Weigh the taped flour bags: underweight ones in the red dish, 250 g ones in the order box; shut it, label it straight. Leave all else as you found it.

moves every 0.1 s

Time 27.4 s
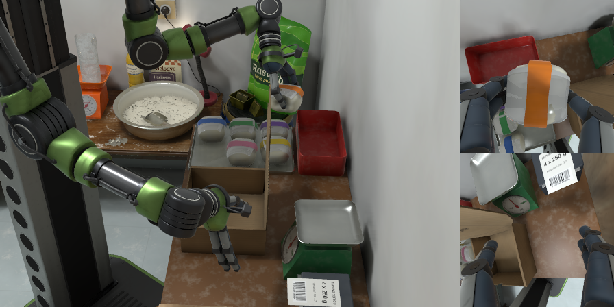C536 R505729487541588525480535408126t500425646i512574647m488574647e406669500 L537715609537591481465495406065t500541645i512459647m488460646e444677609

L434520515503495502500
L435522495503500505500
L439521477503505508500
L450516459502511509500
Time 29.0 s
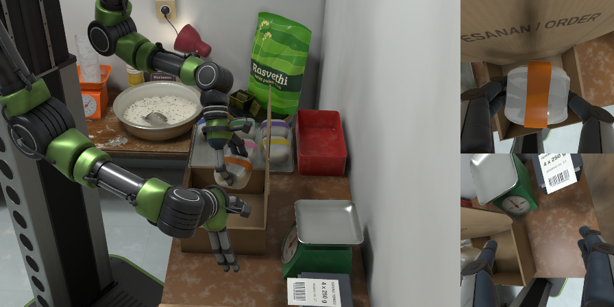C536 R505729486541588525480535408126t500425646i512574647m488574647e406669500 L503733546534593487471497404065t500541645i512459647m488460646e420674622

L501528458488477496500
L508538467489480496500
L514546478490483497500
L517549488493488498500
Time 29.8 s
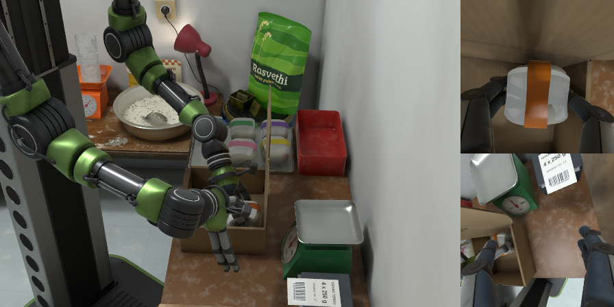C536 R505729486541588525480535408126t500425646i512574647m488574647e406669500 L510760534541590484496485401065t500541645i512459647m488460646e431676616

L502527501
L501519501
hold
L500503500
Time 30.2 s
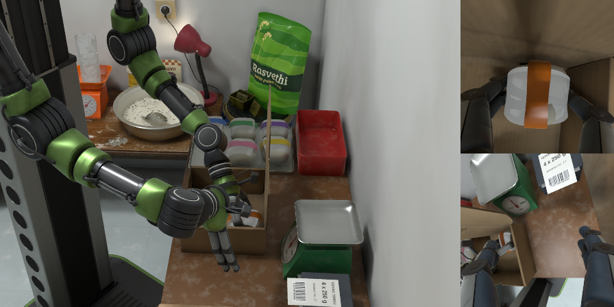C536 R505729486541588525480535408126t500425646i512574647m488574647e406669500 L511766534541590484496485401065t500541645i512459647m488460646e434677614

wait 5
L499500500
hold
hold
hold
hold
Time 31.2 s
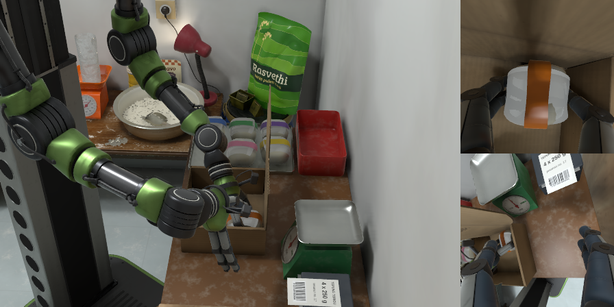C536 R505729486541588525480535408126t500425646i512574647m488574647e406669500 L511766534541590485496485401065t500541645i512459647m488460646e434677613

hold
L500500501i500507500m500508500
Lt500497501i500501500m500502501
Lt500508501i500493500m500492501
Lt500513500i500488499m500487500
Lt500512500i500489500m500487500
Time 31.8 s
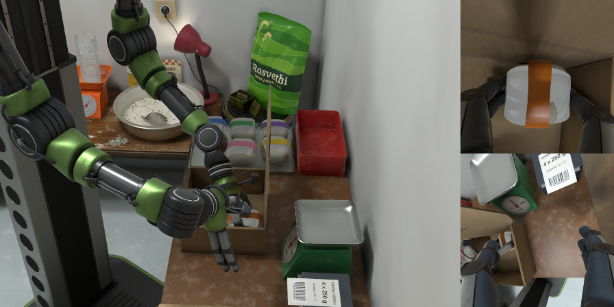C536 R505729486541588525480535408126t500425646i512574647m488574647e406669500 L511767534541590485496485401078t500548646i512453647m488454647e434677613

L499499500t500510499m500492499
Lt500506500i500497500
Lt500502500
hold
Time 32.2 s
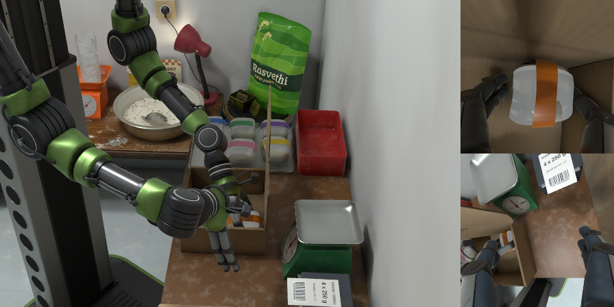C536 R505729487541588525480535408126t500425646i512574647m488574647e406669500 L511766534541590484496485401093t500556646i512446647m488446646e434677613

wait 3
Lt500500499
hold
L499495500
L499485501t500499500
L498471501
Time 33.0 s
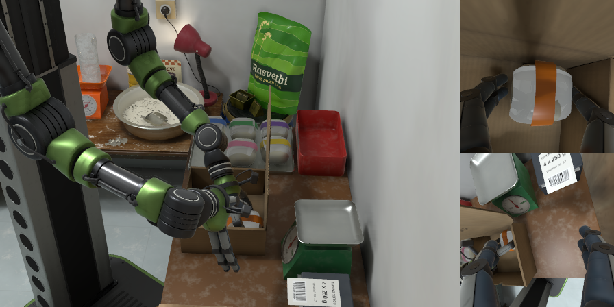C536 R505729486541588525480535408126t500425646i512574647m488574647e406669500 L511765534541590484496485401093t500556645i512446647m488446646e434677614

L494455504501501501500t500499501
L489446510503504503500
L483449525506507507500
L481460540509511511500
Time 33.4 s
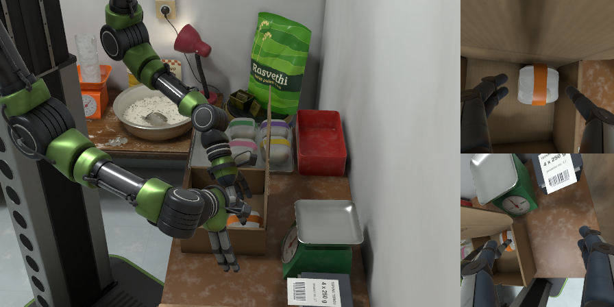C536 R505729486541588525480535408126t500425646i512574647m488574647e406669500 L508750537538591485493487401092t500555646i512446647m488446646e428676619

L481475549511513514500
L483486552511515516500
L485494553510516517500
L488497556509517518500
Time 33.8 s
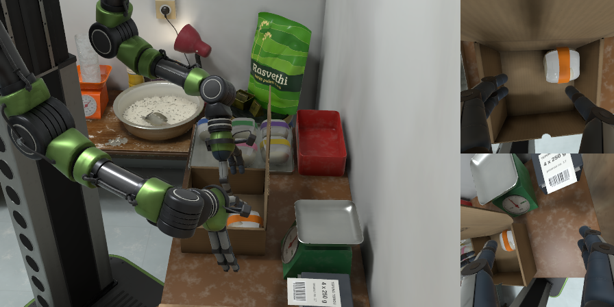C536 R504729487541588525480535408126t500425646i512574647m488574647e406669500 L502744553521597491479496402092t500555646i512446647m488446646e421675619

L489500562506517517500
L491502568504515516500
L494504572501511513500
L497505574498507509500
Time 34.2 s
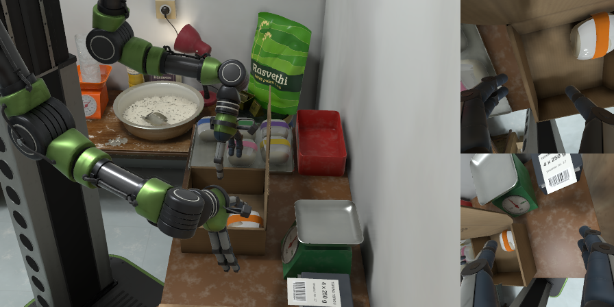C536 R505729486541588525480535408126t500425646i512574647m488574647e406669500 L499744574503600494464496407092t500555646i512446647m488446646e420675612

L500505575496502504500
L503505576496498499500
L505504576496494494500
L505504576497491491500
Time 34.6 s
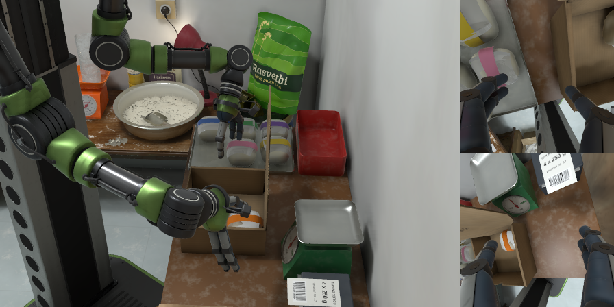C536 R505729487541588525480535408126t500425646i512574647m488574647e406669500 L499746598501599489464490407092t500555646i512446647m488446646e422675605

L505503575498489487500
L505503575500486485500
L505503574502485482500
L504504573503483482500
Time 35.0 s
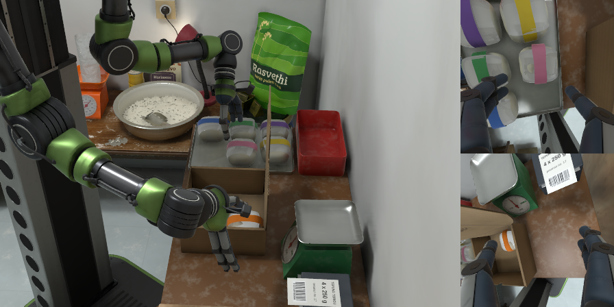C536 R505729487541588525480535408126t500425646i512574647m488574647e406669500 L502747621518598488476492403092t500555646i512446647m488446646e425676598

L503506569505483482500
L502511560505484483500
L502517543505487486500
L502520526504490489500
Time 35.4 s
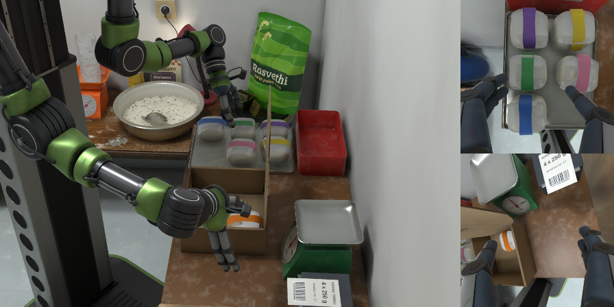C536 R505729487541588525480535408126t500425646i512574647m488574647e406669500 L503750641537593497492499400092t500555646i512446647m488446646e430676596

L501515513
hold
hold
hold
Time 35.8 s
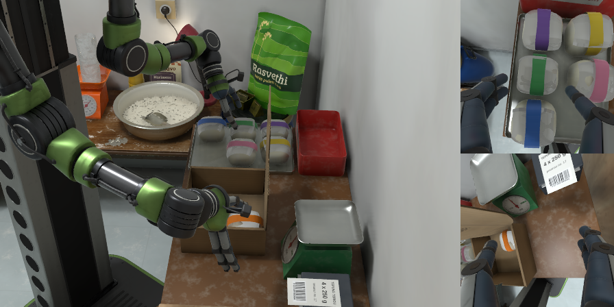C536 R505729487541588525480535408126t500425646i512574647m488574647e406669500 L503753644542591501497502400092t500555646i512446647m488446646e431676596

hold
L505508500t500504500i500496500m500496500
L510517499
L514525499
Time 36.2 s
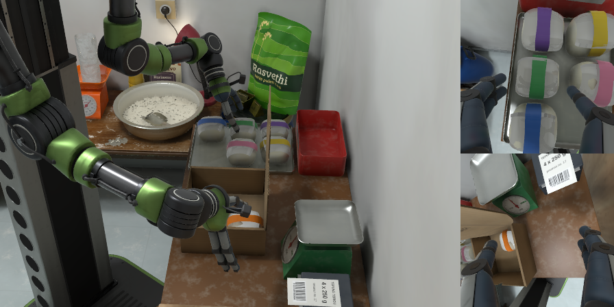C536 R505729486541588525480535408126t500425646i512574647m488574647e406669500 L505757644542591501497502400098t500558646i512443647m488443646e432676597

L514528500
L513527500
L511524500
L507516500
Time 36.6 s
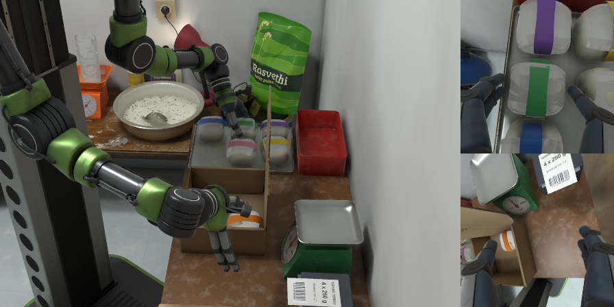C536 R505729487541588525480535408126t500425646i512574647m488574647e406669500 L510765644542591501497502400099t500558646i512442647m488442646e435677602

hold
hold
hold
hold
Lt500493500i500508500m500509500
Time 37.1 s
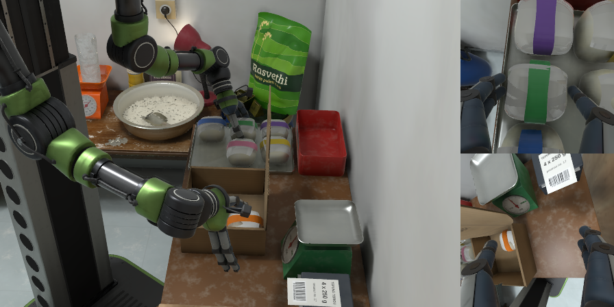C536 R505729487541588525480535408126t500425646i512574647m488574647e406669500 L510767644542591501497502400099t500558646i512442647m488442646e436677604

Lt500489500i500512500m500513500
Lt500489500i500512500m500513500
Lt500489500i500512500m500513500
Lt500499500i500512500m500513500
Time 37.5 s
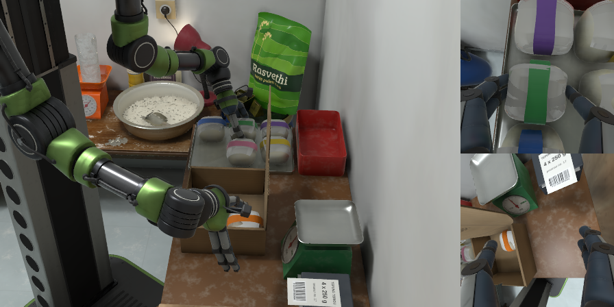C536 R505729487541588525480535408126t500425646i512574647m488574647e406669500 L510767644542591501497502400080t500550646i512452647m488453646e436677604

Lt500502500i500512500m500512500
Li500512500m500512500
Li500512500m500512500
Lt500499500i500507500m500506500
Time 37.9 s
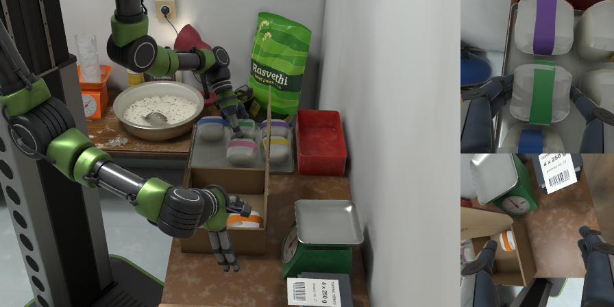C536 R505729487541588525480535408126t500425646i512574647m488574647e406669500 L510767644542591501497502400077t500556645i512461647m488462647e436677604

Lt500494500i500502499m500502499
Lt500488500i500504499m500504499
Lt500486501i500506499m500507499
L499493501
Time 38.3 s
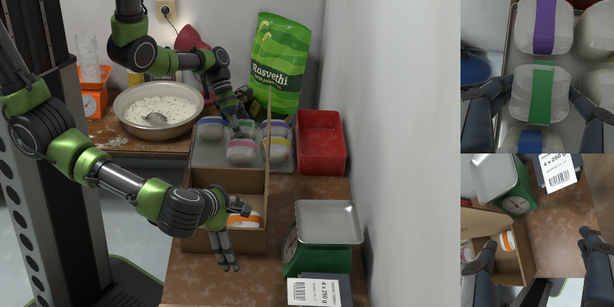C536 R505729487541588525480535408126t500425646i512574647m488574647e406669500 L510767644542591501497502400073t500551645i512461647m488461647e436677604

L499481501t500488500i500508499m500509499
L501465499
L504450496500501500500i500508499
L510441489500503500500t500490500i500509499m500509499
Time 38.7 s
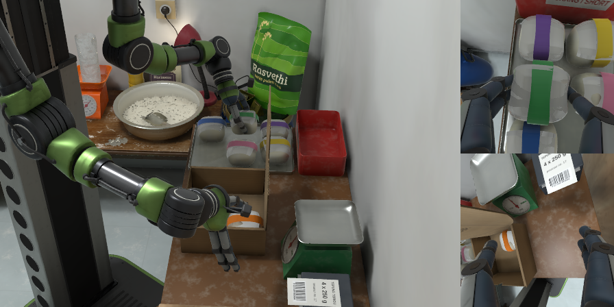C536 R505729487541588525480535408126t500425646i512574647m488574647e406669500 L511756644542591501497502400070t500549645i512461646m488462647e434677601

L518439481500505501500m500510499
L527444472500507501500t500490500
L535452464500509501500i500509499
L540458459500510501500
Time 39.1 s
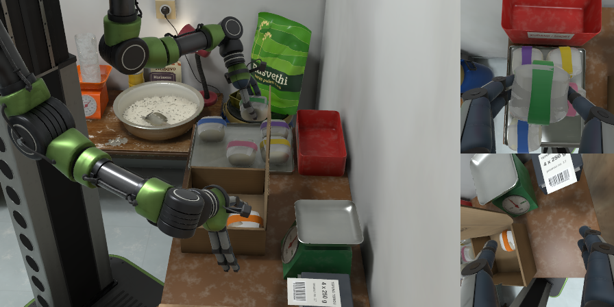C536 R505729487541588525480535408126t500425646i512574647m488574647e406669500 L520738635541591498489503401068t500548645i512462646m488463647e431677601

L543462456499511501500t500490500
L544464455499511501500m500509499
L544464455499511501500
L543465454500512501500
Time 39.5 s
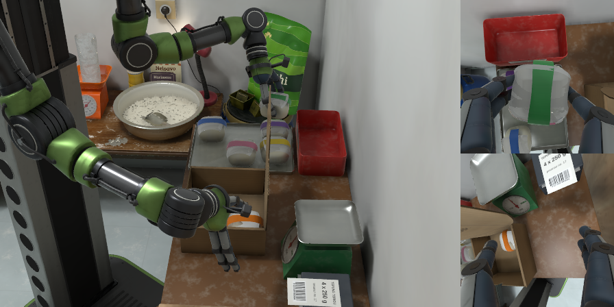C536 R505729487541588525480535408126t500425646i512574647m488574647e406669500 L535727620538592494478503403068t500548645i512463646m488464647e437677607

L541465452500512502500
L538468448500512502500t500489500
L533473443500512502500
L527479438501512501500
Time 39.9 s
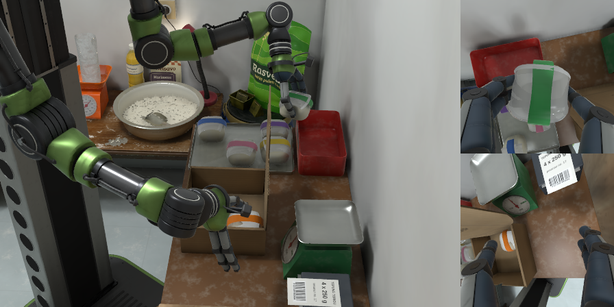C536 R505729487541588525480535408126t500425646i512574647m488574647e406669500 L548718603535593490465503406067t500547646i512463646m488464647e448677610

L520485433501512501500i500509499
L514490431501511501500
L509495429500511501500
L506497428500511501500m500509499
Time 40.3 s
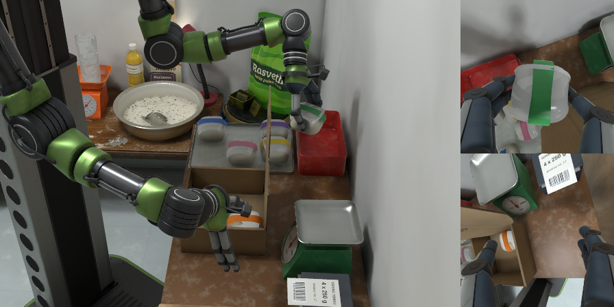C536 R505729487541588525480535408126t500425646i512574647m488574647e406669500 L553715581532594487453504412066t500547646i512463647m488464647e457676608

L505499428500512502500
L505500428501511502500
L505501428501511502500
L505502428501511502500
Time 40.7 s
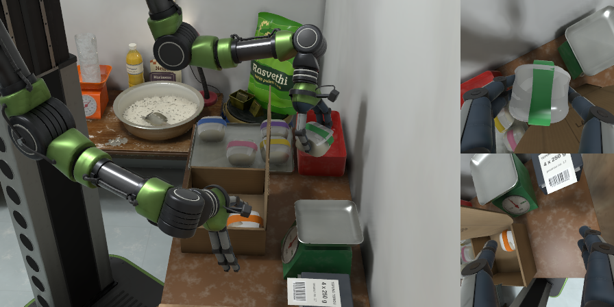C536 R505729487541588525480535408126t500425646i512574647m488574647e406669500 L555716558528595485443504418066t500547646i512464647m488464647e465674602

L505502428501512502500
L505503429500512502500
L505505429500511502500
L505507429499511502500
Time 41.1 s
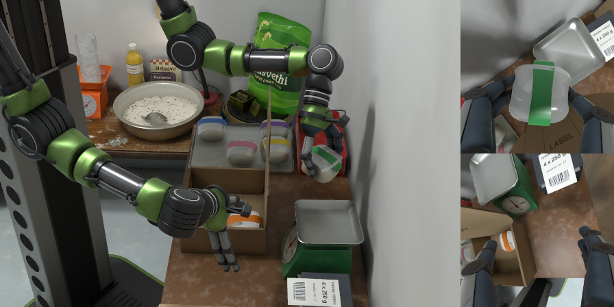C536 R505729487541588525480535408126t500425646i512574647m488574647e406669501 L557718535523596483433503426066t500547646i512464647m488464647e475669593

L505509430499511501500
L504515434498511501500
L504523443498509501500
L502530456498507501500
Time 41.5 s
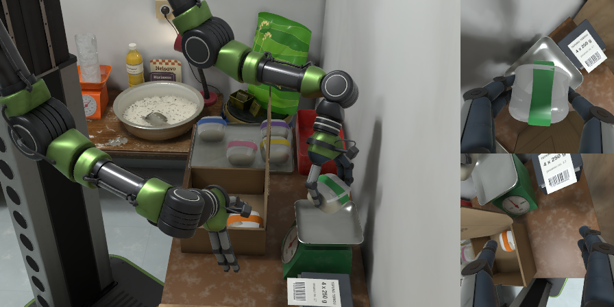C536 R505729486541588525480535408126t500425646i512574647m488574647e405669501 L559724514520596479425501434066t500547646i512464647m488464647e486661582

L501535472
L500535485499503500500
L499532495
L498523499
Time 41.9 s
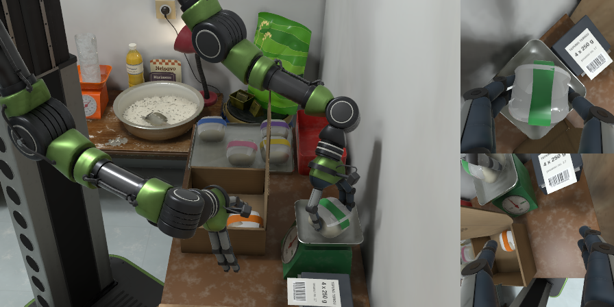C536 R505729486541588525480535408126t500425646i512574647m488574647e405669501 L560735508518596478423500437066t500547646i512464647m488464647e493653575

L498513501
hold
hold
hold
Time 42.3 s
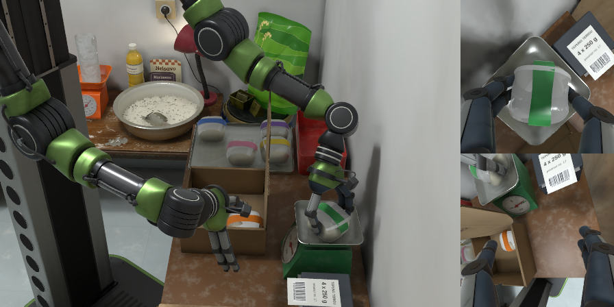C536 R505729487541588525480535408126t500425646i512574647m488574647e405669501 L560737508519596478422500437066t500547646i512464646m488464647e494652574

hold
Lt500491500i500507500m500508499
Lt500498500i500498501m500498500
Lt500508501i500483501m500483501
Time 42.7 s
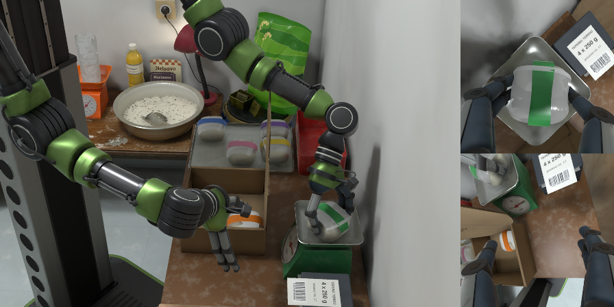C536 R505729486541588525480535408126t500425646i512574647m488574647e405669501 L560738508519596478422500437071t500549646i512461647m488461647e495652574

Lt500514500i500477500m500476500
Lt500513500i500478499m500478499
Lt500509499i500487498m500487498
Lt500503499i500495499m500496499
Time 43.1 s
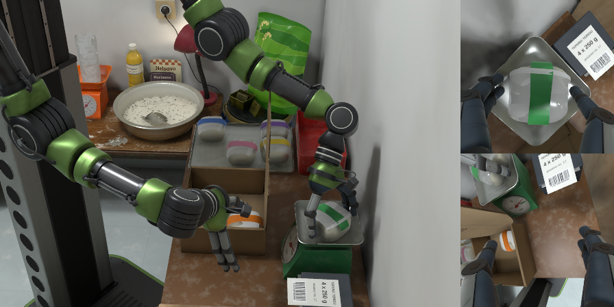C536 R505729486541588525480535408126t500425646i512574647m488574647e405669501 L560738508519596478422500437107t500563646i512439647m488438647e495652574

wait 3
Li500501500
hold
hold
L498498501
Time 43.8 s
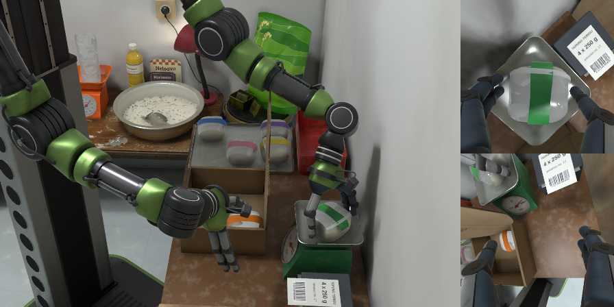C536 R505729486541588525480535408126t500425646i512574647m488574647e405669501 L560738508518596478422500437106t500562645i512439646m488439647e495652574

hold
hold
hold
Lt500493500i500507500m500506500
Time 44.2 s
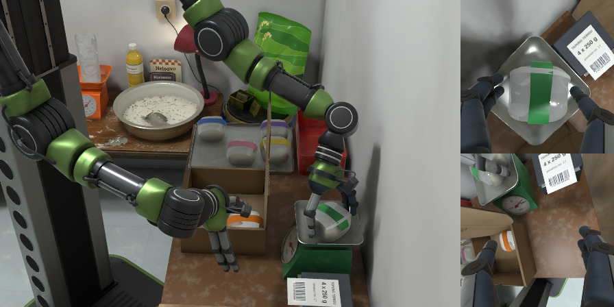C536 R505729486541588525480535408126t500425646i512574647m488574647e405669501 L560737508518596478422500437106t500562645i512439646m488439647e494652574

Lt500487500i500513500m500512500
Lt500487500i500513500m500512500
Lt500487500i500513500m500512500
Lt500487500i500513500m500512500
